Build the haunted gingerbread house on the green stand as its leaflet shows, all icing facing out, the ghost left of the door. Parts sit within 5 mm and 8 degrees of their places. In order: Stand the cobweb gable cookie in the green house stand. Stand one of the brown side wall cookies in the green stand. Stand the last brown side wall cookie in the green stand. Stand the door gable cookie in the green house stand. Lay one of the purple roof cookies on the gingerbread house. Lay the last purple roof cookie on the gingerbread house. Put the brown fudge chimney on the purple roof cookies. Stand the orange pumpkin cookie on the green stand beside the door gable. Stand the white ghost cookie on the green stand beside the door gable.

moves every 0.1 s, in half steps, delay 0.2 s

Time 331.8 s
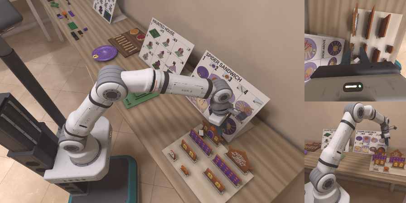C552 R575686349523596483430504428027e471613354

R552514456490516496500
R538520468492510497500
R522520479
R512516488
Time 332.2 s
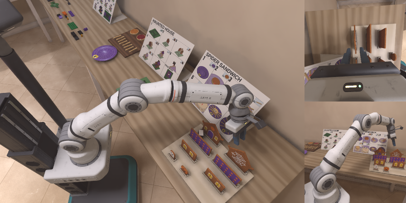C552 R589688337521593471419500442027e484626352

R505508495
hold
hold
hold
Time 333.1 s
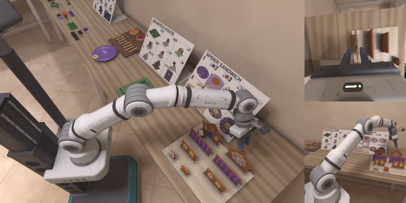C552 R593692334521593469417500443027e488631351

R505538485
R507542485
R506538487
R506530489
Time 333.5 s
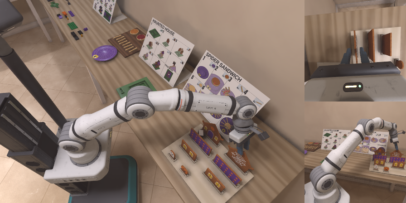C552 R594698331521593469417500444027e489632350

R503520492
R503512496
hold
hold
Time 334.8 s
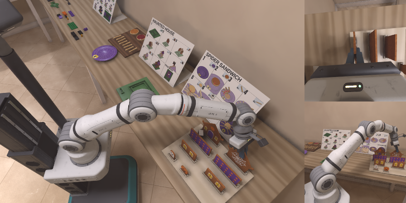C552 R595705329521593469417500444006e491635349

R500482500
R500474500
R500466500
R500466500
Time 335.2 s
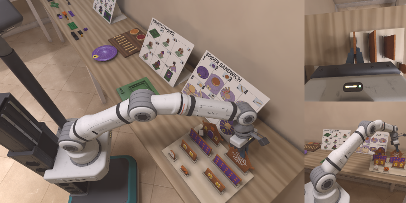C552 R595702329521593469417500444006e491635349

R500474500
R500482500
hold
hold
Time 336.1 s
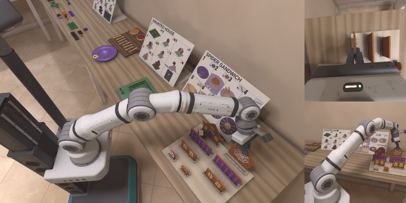C552 R595695329521593469417500444006e490634349

R470418519505478505500
R463416528507468507500
R459424535507464507500
R460438540507462505500
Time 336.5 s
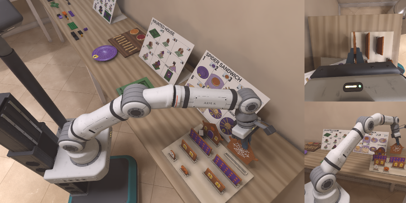C552 R591682331522594473423500436006e485627349

R457452545506460503500
R454458551506460503500
R451466556504460501500
R453474561504460499500
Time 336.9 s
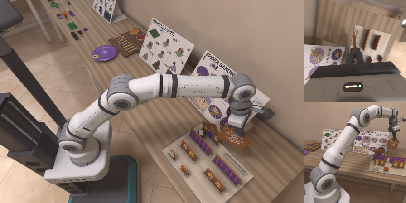C552 R582669339525595484443501418006e475616350

R450482562502460498500
R450488564500460498500
R452496565501460496500
R452498565501460494500
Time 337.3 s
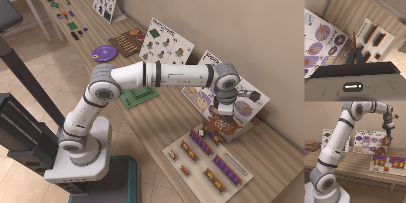C552 R572663352529596494470503405006e463607353

R452502565497460493500
R452506567495460495500
R452508567494460497500
R452506565494462497500
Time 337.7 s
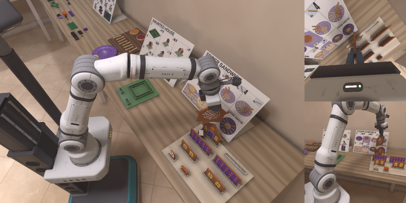C552 R562663366533594502499502400006e451600355

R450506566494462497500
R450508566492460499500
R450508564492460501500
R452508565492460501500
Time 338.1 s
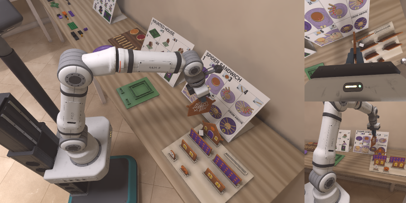C552 R552665380535593507527497404006e442596358

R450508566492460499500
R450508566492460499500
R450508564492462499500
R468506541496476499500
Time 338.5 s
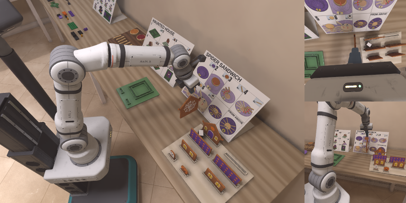C552 R542666393533594511553491416000e436594360

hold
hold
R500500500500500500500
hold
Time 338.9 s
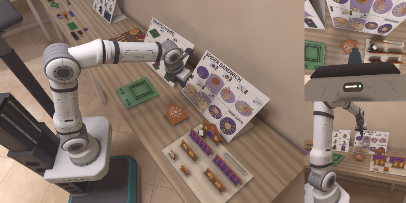C552 R535668402532594513567487427000e432594361

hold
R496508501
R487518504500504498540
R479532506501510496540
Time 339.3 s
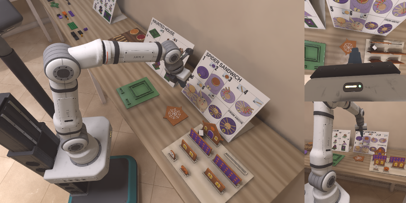C552 R535668402532594513567487427000e432594361

R470542509501518492540
R468552511502526490540
R463554512502530486540
R463556512505532485540
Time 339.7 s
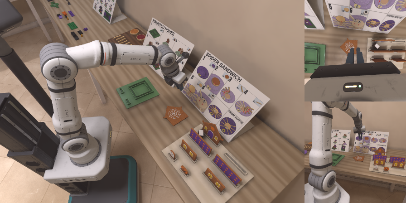C552 R531674403535593511562486423012e429593361

R461558511507534485540
R462558509507534485540
R463558512507534483540
R463556512509534481540
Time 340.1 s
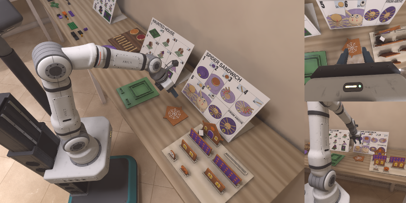C552 R524686406546588504541483410048e425592362

R463556512509532481539
R464556510510530479500
R464556510510530477500
R466554510512530478500
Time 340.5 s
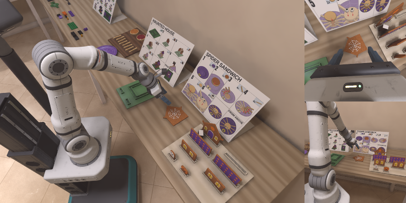C552 R516698408558582497516485403084e425593365

R470552511512528478500
R476548508512524480500
R483546507511520482500
R491544505511516486500
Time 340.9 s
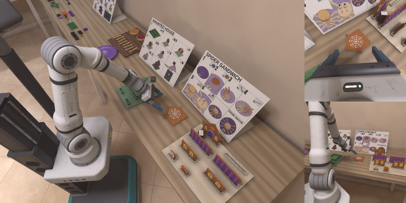C552 R509709411568572490494492401105e429595374

R500542502508510489500
R506530499503506494500
R509520497
hold
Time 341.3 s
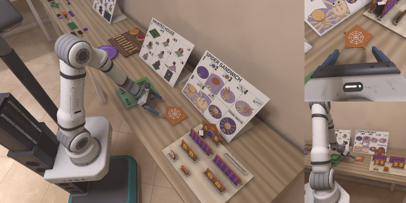C552 R507719412575565486482500402105e434600385

hold
hold
R500500500
hold
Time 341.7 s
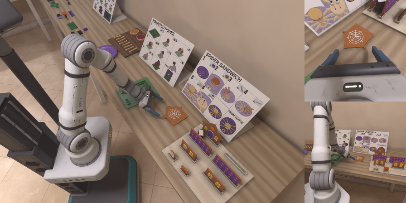C552 R508721412575565485481500402105e437601387

R504504501500500498500
R508508499
R516516499
R523522498
R529528497
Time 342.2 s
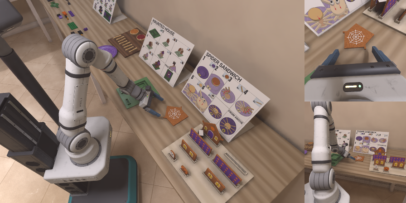C552 R509722412575564486481500402105e438602388

R531530495502500498500
R529526495
R523518496
R515512497
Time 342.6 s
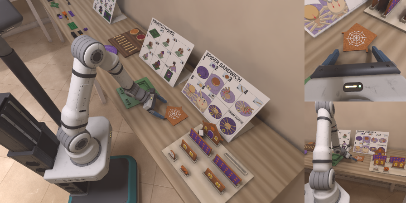C552 R514728411576564486481501402105e444606391

R509508497
R504504499
R504502501500500500474
hold
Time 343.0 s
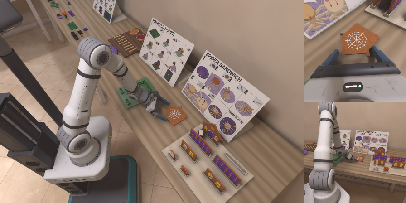C552 R518731410576564486481501402105e448608392

hold
R502502502
hold
hold
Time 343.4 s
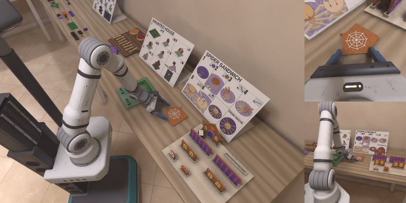C552 R518731410576564485480501402089e448608392

hold
R500498500
R500492500
R500482500
R500474500
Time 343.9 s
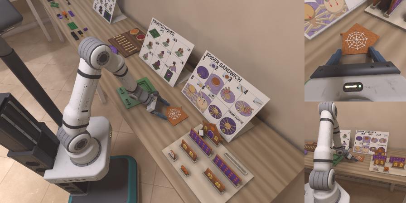C552 R518731410576564486481501402088e448608392

R500468500
R500468500
R500474500
R500482500
